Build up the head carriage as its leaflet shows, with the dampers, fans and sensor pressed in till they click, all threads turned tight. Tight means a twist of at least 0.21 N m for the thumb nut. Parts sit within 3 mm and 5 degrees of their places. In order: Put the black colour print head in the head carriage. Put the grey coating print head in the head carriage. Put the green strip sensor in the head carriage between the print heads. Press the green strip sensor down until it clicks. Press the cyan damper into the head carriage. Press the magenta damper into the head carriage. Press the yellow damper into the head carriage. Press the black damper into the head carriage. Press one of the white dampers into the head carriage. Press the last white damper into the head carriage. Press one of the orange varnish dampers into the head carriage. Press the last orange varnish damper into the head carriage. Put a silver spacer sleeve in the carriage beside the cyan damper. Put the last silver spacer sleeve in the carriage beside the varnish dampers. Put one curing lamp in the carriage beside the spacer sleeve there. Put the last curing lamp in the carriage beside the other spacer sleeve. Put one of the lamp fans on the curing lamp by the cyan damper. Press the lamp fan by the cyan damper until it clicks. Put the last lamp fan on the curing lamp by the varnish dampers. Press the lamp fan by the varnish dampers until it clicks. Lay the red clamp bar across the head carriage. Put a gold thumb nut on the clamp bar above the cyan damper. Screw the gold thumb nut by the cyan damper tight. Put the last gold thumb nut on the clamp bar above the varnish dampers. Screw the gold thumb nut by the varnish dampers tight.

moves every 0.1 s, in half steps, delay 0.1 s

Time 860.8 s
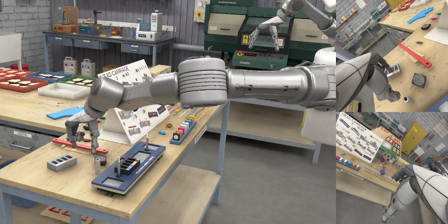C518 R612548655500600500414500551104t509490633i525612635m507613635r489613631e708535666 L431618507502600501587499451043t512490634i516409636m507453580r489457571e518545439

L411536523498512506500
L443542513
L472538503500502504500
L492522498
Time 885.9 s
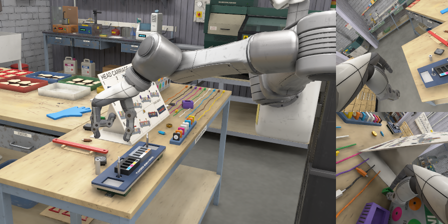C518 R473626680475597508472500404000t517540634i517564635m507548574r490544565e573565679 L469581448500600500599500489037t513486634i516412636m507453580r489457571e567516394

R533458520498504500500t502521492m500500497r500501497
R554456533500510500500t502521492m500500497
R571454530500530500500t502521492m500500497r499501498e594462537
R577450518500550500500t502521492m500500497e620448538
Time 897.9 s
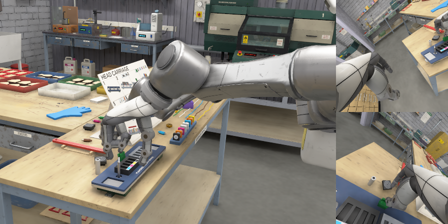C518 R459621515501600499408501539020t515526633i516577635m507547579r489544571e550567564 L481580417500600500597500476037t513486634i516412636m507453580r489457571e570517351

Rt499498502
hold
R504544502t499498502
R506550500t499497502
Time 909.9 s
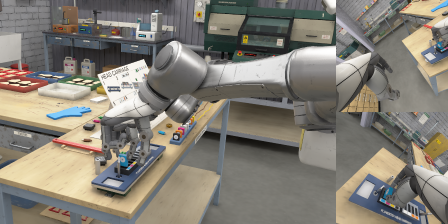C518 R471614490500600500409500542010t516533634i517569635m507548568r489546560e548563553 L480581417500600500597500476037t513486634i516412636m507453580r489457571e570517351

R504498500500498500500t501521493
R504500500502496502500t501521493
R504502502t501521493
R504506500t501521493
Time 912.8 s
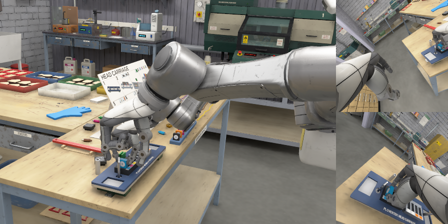C518 R471619490499600501408499540010t516535632i516575634m507548568r489546560e548565553 L480581417500600500597500476037t513486634i516412636m507453580r489457571e570517351

R504474502t500501499
R509460515t499497500i500505500m500500501
R520452539t498489502i500508501m500499506r500498505e504470544
R534456568t498487502i500506501r500499506
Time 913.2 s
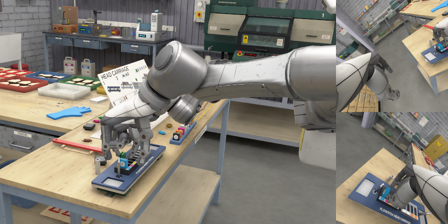C518 R473612493498600501408498540015t516532632i516580634m507548570r489546561e548561558 L480581417500600500597500476037t513486634i516412636m507453580r489457571e570517351

R547466595m499500506r500499506
R554476611t499495501m499500506r500499506
R556484617i500498500m499500506r500499505e544496618
R556490617500498498500r500499504e548494611
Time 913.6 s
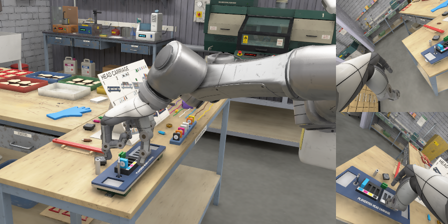C518 R483606514498600501408498540027t514522634i516583635m506547578r489544569e555559581 L480581418500600500597500476037t513486634i516412636m507453580r489457571e571517351

R556494615t500499500i500498500m500500502e556494607
R558496615500500496500i500498500
R558500617
R556504617
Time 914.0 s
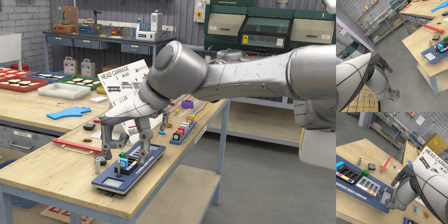C518 R495606538499600501408498539026t514521634i516581635m506547580r489543571e569559603 L480581417500600500597500476037t513486634i516412636m507453580r489457571e571517351

R556508617500498498500e585502589
R556512617e596496587
R556514615
R556520613
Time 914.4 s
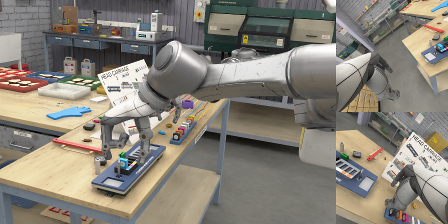C518 R506608562499600500408499538026t514521634i516580635m506547580r489543571e588559621 L480581418500600500597500476037t513486634i516412636m507453580r489457571e570516351

R554526613500500498500
R551534603e596502549
R545544591
R535550566
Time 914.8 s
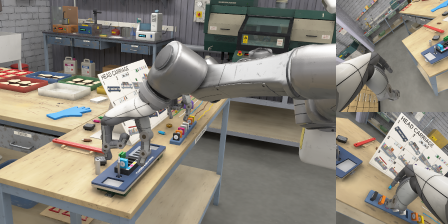C518 R516615584500600500408500538026t514521634i516580635m506547580r489543571e609561632 L480581418500600500597500476037t513486634i516412636m507453580r489457571e571517351

R518546537
R507534514
hold
hold
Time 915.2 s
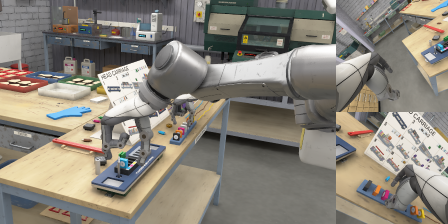C518 R519623589500600500408500538026t514521634i516580635m506547580r489543571e614564633 L480581418500600500597500476037t513486634i516412636m507453580r489457571e570517351

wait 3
R502500500
hold
R502500498
hold
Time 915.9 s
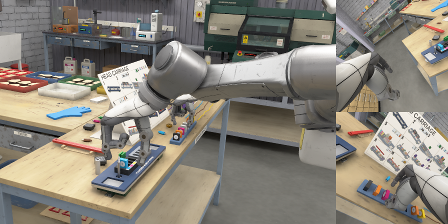C518 R518623588500600501408500538026t514521634i516580635m506547580r489543571e613565633 L480581418500600500597500476037t513486634i516412636m507453580r489457571e570517351

hold
hold
R504510502t501503500i500497500
R504520502t501505500i500496500
R504522502498502500500i500496500
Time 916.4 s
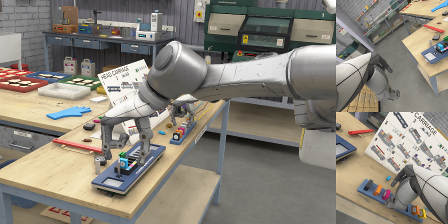C518 R519625588500600500408500538023t514523634i516578635m506547580r489543571e614566633 L480581417500600500597500476037t513486634i516412636m507453580r489457571e570517351

R502518502t501504500i500496500
R502512500500500500500t501504500i500496500
Ri500496500
Rt501503500i500496500
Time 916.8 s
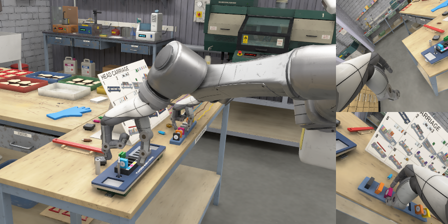C518 R519628588500600500408500539016t515528634i517574635m507547580r489543571e614568633 L480581418500600500597500476037t513486634i516412636m507453580r489457571e570517351

Rt501503500i500496500
Rt501503500i500496500
Rt501504500i500496500
Rt500501500i499498500
Rt500507498i500492498m500500499r500500499
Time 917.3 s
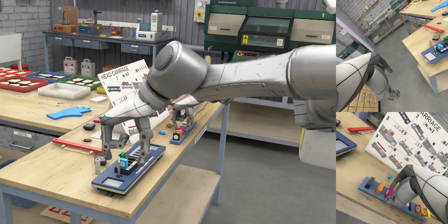C518 R519628588500600500408500539012t515531634i517571636m507547580r489543571e614568633 L480581418500600500597500476037t513486634i516412636m507453580r489457571e570517351

Rt501515496i502484495m500500497r500500497
Rt502522493i504478492
Rt502521493m500500497r500500497
Rt502522493i504479493m500500497r500500497
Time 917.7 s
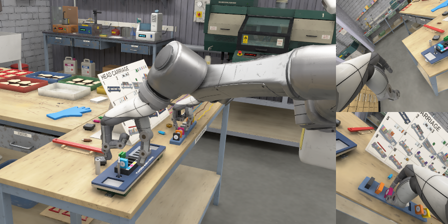C518 R519628588500600500408500539009t516532634i517569635m507547577r489544569e614568633 L480581418500600500597500476037t513486634i516412636m507453580r489457571e570517351

R502496500t502522493m500500497r500500497
R502484500t502522493m500500497r500500497
R502470500t502522493m500500497r500501497
R500452496t502521493m500500497r500501497
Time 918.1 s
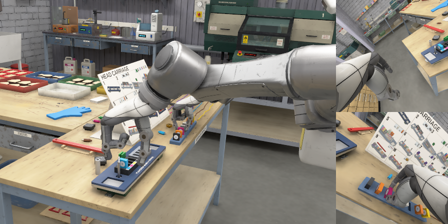C518 R519626588500600500408500539009t516533634i519569635m507547574r489544565e614566633 L480581418500600500597500476037t513486634i516412636m507453580r489457571e570517351

R497436488t502521493i501478492m500500497r500501497e484458499
R484424463t502521493m500500497
R469420434t502521493m500501497r500501498
R459430412t502522493
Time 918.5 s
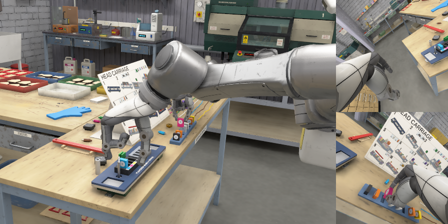C518 R516612583500600500408500539009t516533634i516569635m507547570r489545562e606559631 L480580418500600500597500476037t513486634i516412636m507453580r489457571e570517351

R451444399500502500500t502522493r500502499e397474448
R450460391t502522493m500501499
R450468389t502522492
R450476387t502522492
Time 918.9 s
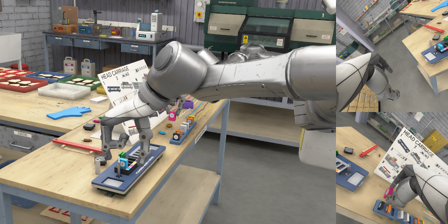C518 R505602562500600500408500540010t516533634i516569635m507549568r489547560e584555619 L480581417500600500597500476037t513486634i516412636m507453580r489457571e571517351

R448484387t502522493
R448490387t502521493e411494407
R448494387500502502500t502521493e419494402
R448500387t502521493e427496398
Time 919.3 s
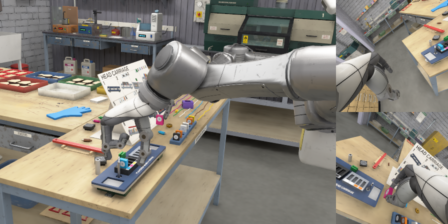C518 R494599538501600500408501540010t516533634i516569635m507549567r489547560e565553600 L480581417500600500597500476037t513486634i516412636m507453580r489457571e570517351

R448506387t502521493
R448512387t502521493
R450518389500502502500t502521493
R451528395t501521493e458512384
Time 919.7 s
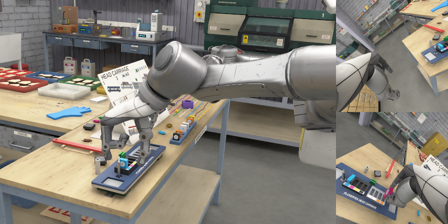C518 R482601514501600500409501541010t516533634i516569635m507549567r489547560e553555576 L480581417500600500597500476037t513486634i516412636m507453580r489457571e570517351

R457538406t501521493e471516396
R468542430t501521493e482522419
R480544457t501521493
R491536481t501521493
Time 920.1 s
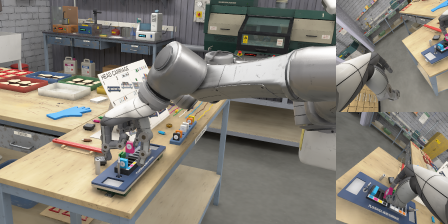C518 R473609496501600501409501542010t516533634i516569635m507549567r489547560e548558558 L480581417500600500597500476037t513486634i516412636m507453580r489457571e570517351

R498528496498500502500t501521493
R502512502t501521493
Rt501521493
Rt501521493
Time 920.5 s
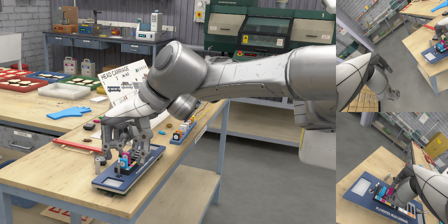C518 R472614494501600500409500542010t516533634i516569635m507549567r489547560e548561557 L480581418500600500597500476037t513486634i516412636m507453580r489457571e570517351

Rt501521493
R502498502t501521493
Rt501521493
Rt501521493
R504498502t501521493
Rt500521493
Rt500521493
R502498502t500521493i504478492
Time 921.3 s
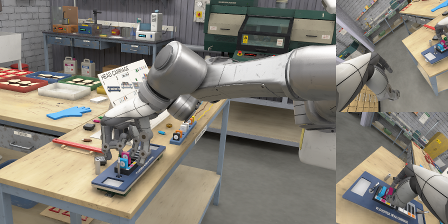C518 R472614494500600500409500542010t516533634i516569635m507549567r489547560e548561558 L480581417500600500597500476037t513486634i516412636m507453580r489457571e570517351

Rt500521493
R504498502500498502500t500521493
R504498500502494502500t500521493
R504502502504494502500t500521493
R504506502t500521493
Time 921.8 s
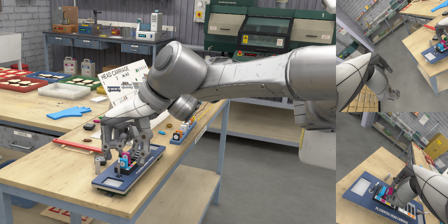C518 R472615494499600501408499539010t516533634i517569635m507549567r489547560e548561558 L480581417500600500597500476037t513486634i516412636m507453580r489457571e570517351

R502510502t500521493
R502510500t500521493
R504510500t500521493
R504510502t500521493
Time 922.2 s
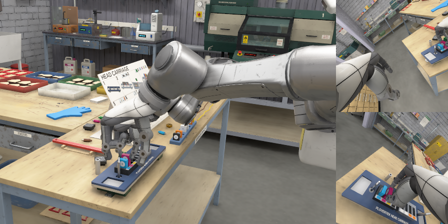C518 R472617495499600502408498539010t516533634i517569635m507549567r489547560e548562558 L480581417500600500597500476037t513486634i516412636m507453580r489457571e570517351

R502506502t500521493
Rt500521493
Rt500521493
Rt500521493
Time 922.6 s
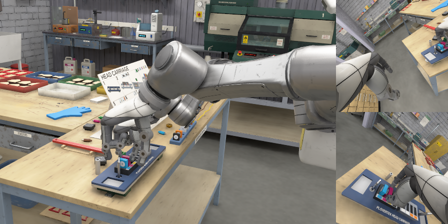C518 R472618495499600502408498539010t516533634i517569635m507549567r489547560e548563558 L480581417500600500597500476037t513486634i516412636m507453580r489457571e570517351

Rt500521493
R504504500t502533486i506467485m500499501
R506510500t504544477i508457475
R506514500t505545476i509456474
R506520500t505545476i510455473
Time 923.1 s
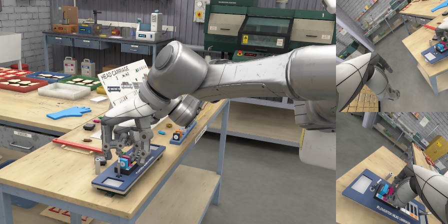C518 R473618495499600502408498539008t516535633i517570635m507548568r489547560e548563558 L480580417500600500597500476037t513486634i516412636m507453580r489457571e570517351

R506526500t504543477i509453473m500501499
R506532500t506542477i510453475
R504534500t506541478
Rt505540479
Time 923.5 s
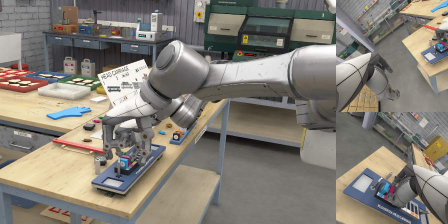C518 R473619494497600502408497538007t517538632i516573634m507549567r489547560e549565558 L481580417500600500597500476037t513486634i516412636m507453580r489457571e570517351

Rt505540478
Rt505540478i510451475
Rt505540478
R502522504t502522492i504473492e500502498
R500504504t500500501i500499500
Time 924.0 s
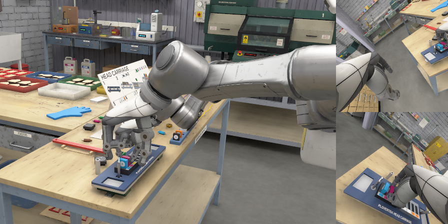C518 R473619494497600502408497538007t517538632i516573635m507549567r489547560e549564558 L481580417500600500597500476037t513486634i516412636m507453580r489457571e570517351

R500496504t500499500i500501500
R500496504
R504488502t500502499i500502500
R504472502t500502499i500502500
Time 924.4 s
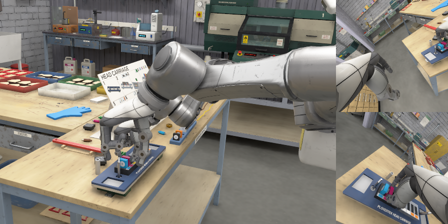C518 R473618494499600502408498539011t516534633i516574635m507549567r489547560e548563558 L480581417500600500597500476037t513486634i516412636m507453580r489457571e570517351

R509458517t500497499i500505500m500500501
R520448539t498488500i500508500m500499506r500498505
R532450570t498487502i500506501e518474577
R545462601m500500506r500499506e527478600
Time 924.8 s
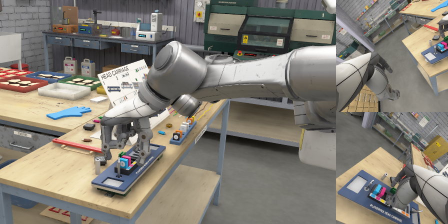C518 R476609502498600502408498539023t515526633i516582635m507548572r489545564e550558568 L480581417500600500597500476037t513486634i516412636m507453580r489457571e570517351

R554478619i500499500m500500506r500499506e540492614
R556488623m500499506r500499505e550500615
R556494623i500498500m500499505r500499504e558502611
R556500623498500498500m500500502r500499502e566500608
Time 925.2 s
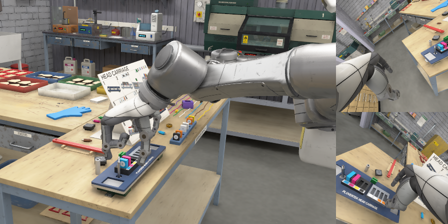C518 R487606527498600501408498538026t514522634i516581635m507547579r489544570e561557592 L480581418500600500597500476037t513486634i516412636m507453580r489457571e570516351

R555504625m500500501e575502604
R555504625e579498596
R555506625e587498591
R555510625e596502585
